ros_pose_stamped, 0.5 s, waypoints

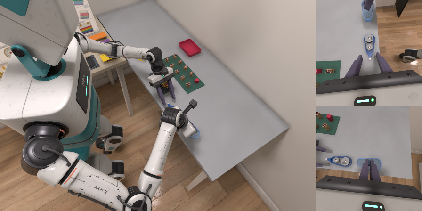R 556 -89 82, 46 19 -87, 38 -92 0, 7. L 479 102 47, 24 -45 -86, -88 -47 0, 54. Base. Camera 344 -428 866, 8 52 -85, 99 -14 0
right_pose: {position: {x: 0.5565, y: -0.0888, z: 0.0824}, orientation: {x: -0.948, y: -0.188, z: -0.253, w: 0.050}}
right_gripper: {position: 0.0071}
left_pose: {position: {x: 0.4792, y: 0.1022, z: 0.0474}, orientation: {x: 0.827, y: -0.498, z: 0.224, w: 0.136}}
left_gripper: {position: 0.0540}
base: {forward: 0.0000, left: 0.0000, turn_left: 0.000}

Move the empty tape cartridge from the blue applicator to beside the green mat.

right_pose: {position: {x: 0.5570, y: -0.0896, z: 0.0820}, orientation: {x: -0.948, y: -0.188, z: -0.254, w: 0.050}}
right_gripper: {position: 0.0001}
left_pose: {position: {x: 0.5025, y: 0.0244, z: 0.0670}, orientation: {x: 0.890, y: -0.376, z: 0.237, w: 0.100}}
base: {forward: -0.0001, left: 0.0000, turn_left: 0.000}
